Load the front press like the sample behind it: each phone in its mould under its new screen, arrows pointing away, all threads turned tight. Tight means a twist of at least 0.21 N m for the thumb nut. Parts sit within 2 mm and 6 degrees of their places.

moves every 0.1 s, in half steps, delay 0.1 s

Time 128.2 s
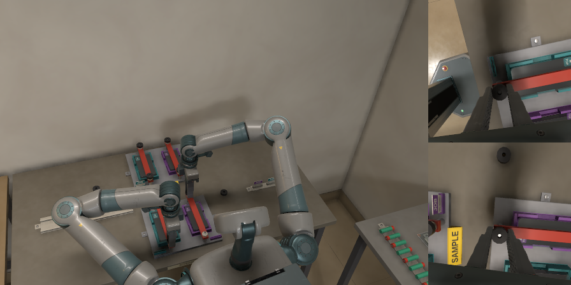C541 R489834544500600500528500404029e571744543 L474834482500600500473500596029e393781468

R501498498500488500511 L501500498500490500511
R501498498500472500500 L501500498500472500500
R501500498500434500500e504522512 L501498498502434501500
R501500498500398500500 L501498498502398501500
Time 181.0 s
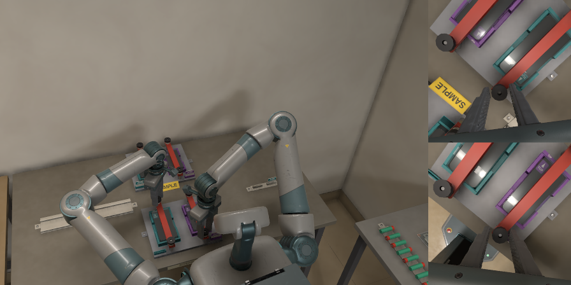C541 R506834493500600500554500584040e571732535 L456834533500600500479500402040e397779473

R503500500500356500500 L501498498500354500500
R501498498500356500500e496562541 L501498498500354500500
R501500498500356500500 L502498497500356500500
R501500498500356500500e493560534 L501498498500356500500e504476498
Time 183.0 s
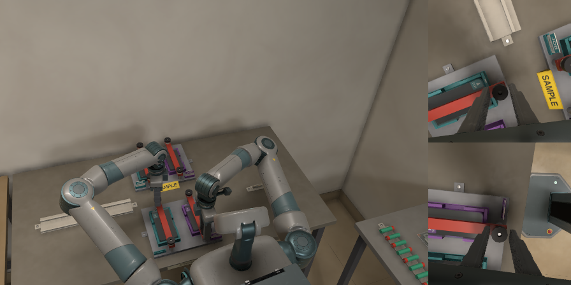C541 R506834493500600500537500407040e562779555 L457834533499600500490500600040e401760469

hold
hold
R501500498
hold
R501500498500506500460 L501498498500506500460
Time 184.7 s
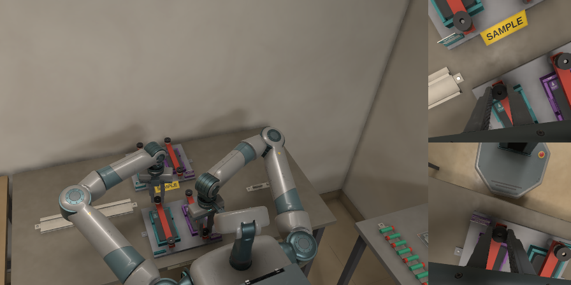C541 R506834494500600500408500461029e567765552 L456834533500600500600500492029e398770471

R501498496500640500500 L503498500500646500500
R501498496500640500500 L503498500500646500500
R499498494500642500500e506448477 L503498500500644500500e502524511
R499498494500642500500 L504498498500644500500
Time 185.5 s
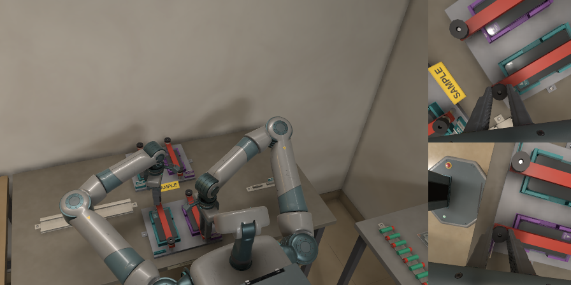C541 R507834494500600500465500594029e570747544 L456834533500600500483500401029e397778473

R497498498500642500500e504442463 L504498498500646500500
R497498498500640500500 L502498497500646500500
R497498498500640500500e499440456 L502498497500646500500e503518507
R497498498500642500500 L503498495500646500500
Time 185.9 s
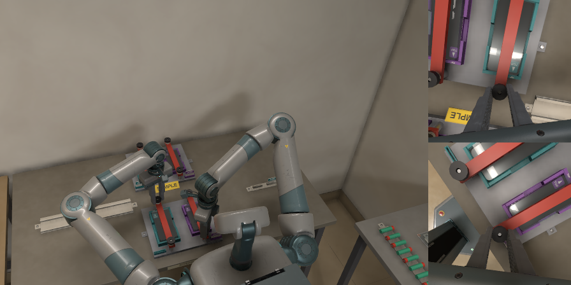C541 R507834493501600500544500590029e571737538 L456834533500600500416500446029e397782474

R498498499500642500500 L503498495500646500500
R497498500502642501500e494436442 L502498497500646500500e503516507
R497498500502642501500 L502498497500646500500
R497498500503642500500e486434429 L501498496500620500500
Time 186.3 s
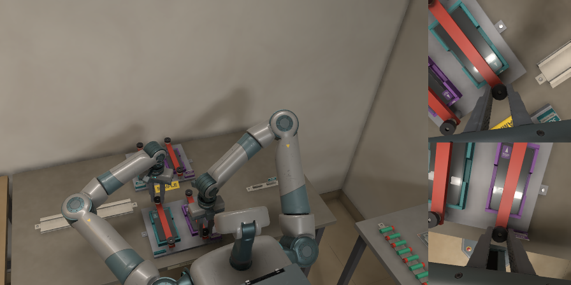C541 R506835493500600499595500530029e571726530 L456834533500600500403500526029e398785475

R499500502501642498500e484434422 L501498496500576500500
R500500500501640498500 L501498496500536500500
R500500500501640498500
R500498500501618498500
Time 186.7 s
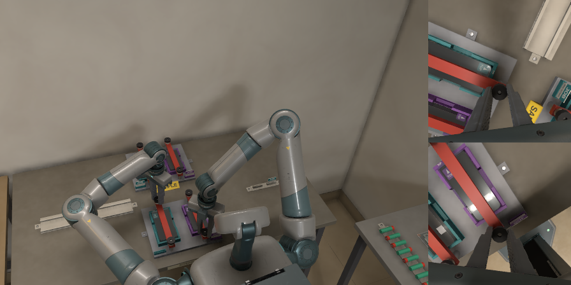C541 R506835493499600499588500452029e569715517 L457834533500600500423500564029e398786475

R500498500501574498500
hold
R502498501501512498500
hold
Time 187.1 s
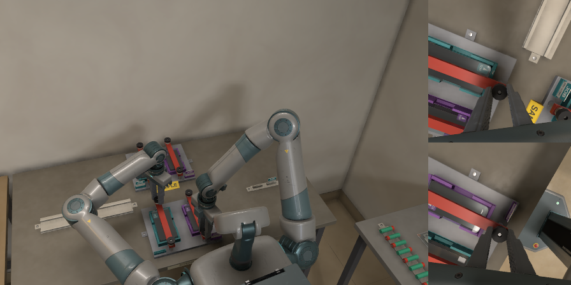C541 R506835493500600499561500420029e567709508 L457834533500600500424500565029e398786475

hold
R501498498500500500500 L501498498500500500500
hold
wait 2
R501498498500486500511 L500498497500488500511
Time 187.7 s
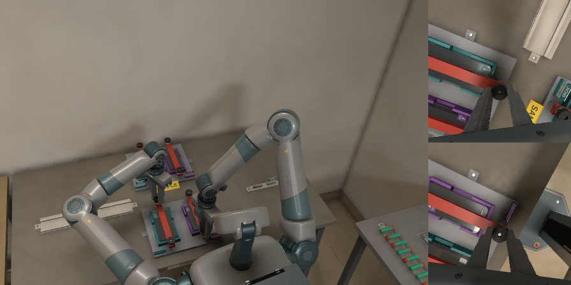C541 R506835493500600499559500419029e567709508 L457834533500600500424501565029e398786475

R501498498500470500500 L501498496502470501500
R501498498500438500500 L502498497502436501500
R503500500500408500500 L504498498500404500500e501474496
R503500500502386501500 L503498500500380500500e500456490
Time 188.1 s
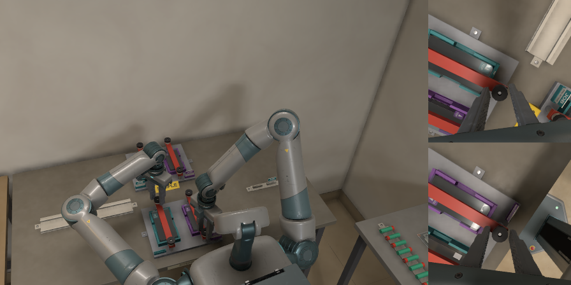C541 R506834493500600499571500429040e568711511 L456834533500600500415500553040e398786475

R503500500502378501500 L501498498500370500500
R501498498500376500500e511560571 L501498498500368500500
R501498498500374500500 L501498498500368500500
R500498500500374500500 L501498498500366500500e502478497
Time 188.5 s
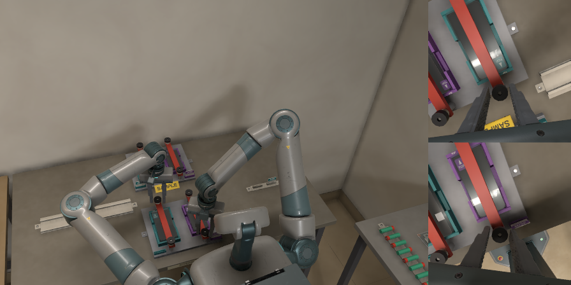C541 R506835493500600500599500489040e570720523 L457835533500600500401500485040e397780473

R501500498500380500500 L501498498500366500500
R503500500500414500500 L501498498500366500500
R501500498500452500500 L501498498500368500500e502482497
L501498498500368500500
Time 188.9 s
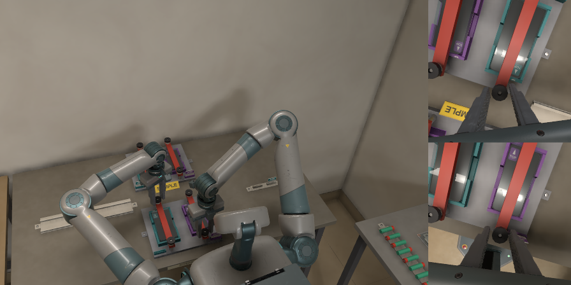C541 R506835493500600500585500553040e571729532 L457835533500600500439500421040e398777473

L501498498500366500500
R501498498 L501498498500366500500e503478495
L501498498500366500500
L501498498500366500500
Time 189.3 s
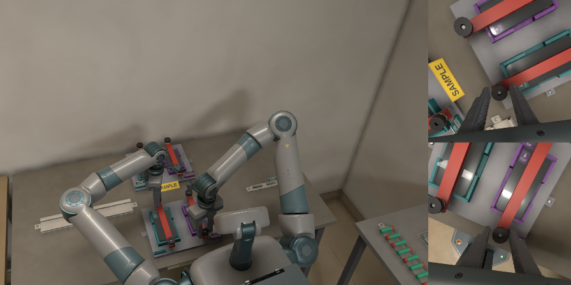C541 R506835493500600500580500559040e571730533 L456835533500600500511500401040e398773472

L501496498500366500500
L501498498500368500500
L501498498500368500500
L501498498500366500500
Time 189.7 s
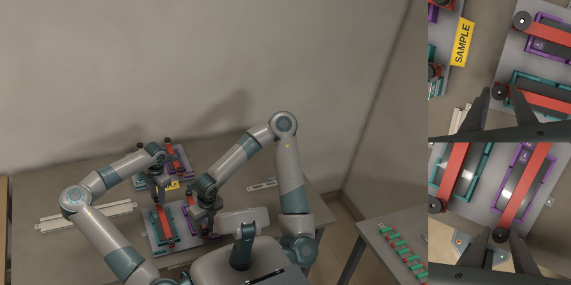C541 R506835493500600500581500559040e571731533 L456835533500600500577500436040e398770471

L503498500500374500500
L502498497500408500500
hold
L501498498
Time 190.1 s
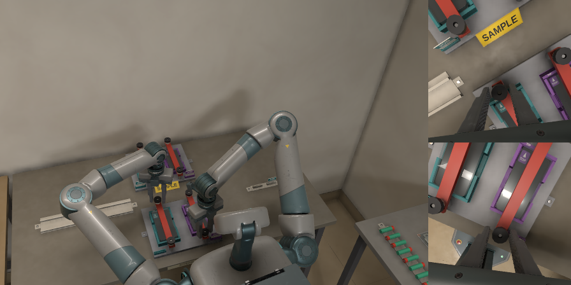C541 R506835493500600499581500559040e571730533 L456835533500600500600500500040e399767470

hold
hold
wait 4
R504498498
hold
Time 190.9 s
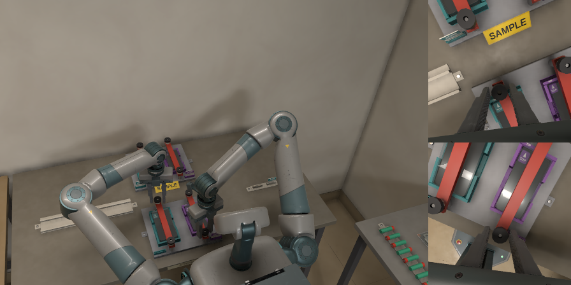C541 R506835493500600499581500559040e571730533 L456835533500600500600500508040e399767470

hold
hold
R501500498500500500460 L501498498500510500460
L501498498500528500500
L501498498500566500500e499510504
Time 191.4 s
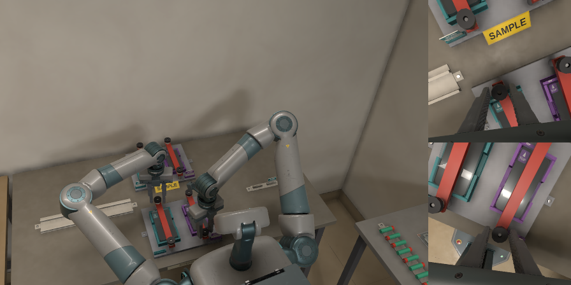C541 R506834493500600499581500559036e571730533 L456835533500600500600500507029e399767470

L501498498500602500500
L501498498500628500500
L501498498500640500500e497526508
L504498498500644500500
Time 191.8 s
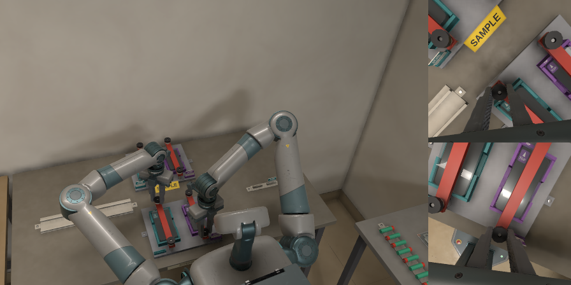C541 R506835493500600499581500559029e571730533 L456835533500600500592500460029e398770471

L504498498500644500500
L504498498500644500500e499526509
L504498498500644500500
L502498497500646500500
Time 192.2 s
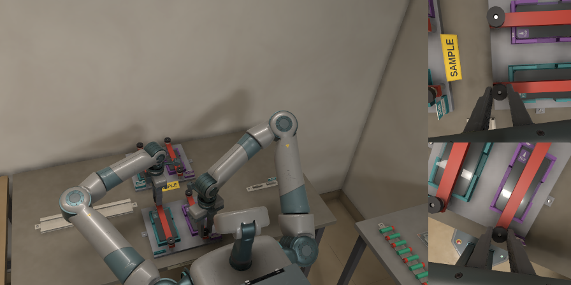C541 R506835493500600499581500559029e571730533 L456835533500600500533500406029e398774472

L502498497500646500500e500524507
L502498497500646500500
R500500497500502500500 L502498497500644500500
R501500498500512500500 L502498497500644500500e503524510
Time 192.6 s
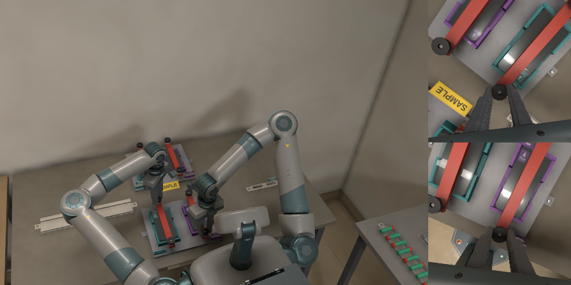C541 R506835493500600499581500559029e571730533 L456835533500600500453500412029e397778473

R501500498500528500500e498486486 L502498497500642500500
R501500498500558500500 L502498497500624500500
R501500498500586500500 L502498497500604500500
R501500498501606498500 L502498497500580500500
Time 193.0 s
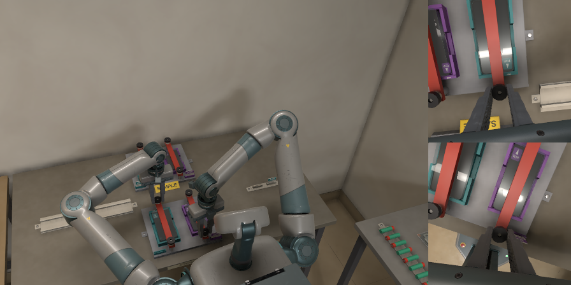C541 R506835493500600499588500547029e571728531 L456835533500600500404500472029e397781474

R501500498501608498500e490452449 L502498497500562500500e502504504
R501500498501580498500 L502498497500540500500
R501500498501546498500
hold
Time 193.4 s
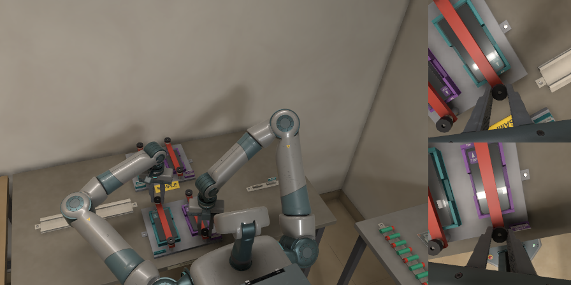C541 R506835493500600499600500494029e571720524 L456835533500600500400500509029e397782474

hold
hold
R501500498500504500500
hold
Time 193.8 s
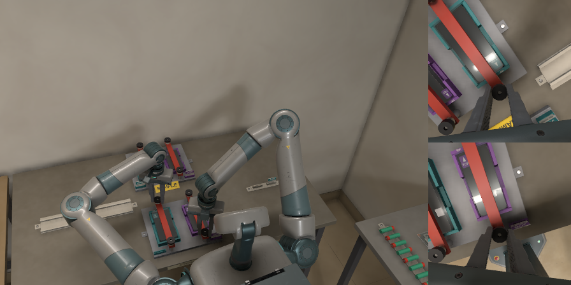C541 R506835493500600500599500486029e570719522 L456835533500600500401500513029e397782474

hold
R501498498500502500512 L502496497499504502531
R501496498 L502494497
R501494498 L502492497
R501490498 L500490497500500500500
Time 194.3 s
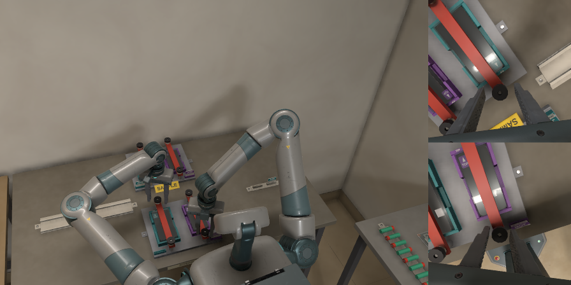C541 R506834493500600500599500485041e570719522 L457834533500600500401500514060e398782474

R503476502500494500500 L493480493
R510464510500484500500 L483468486500496500500
R530458531500462500500 L462456473500494500500
R554460552500444500500 L442450461500494500500e463466445
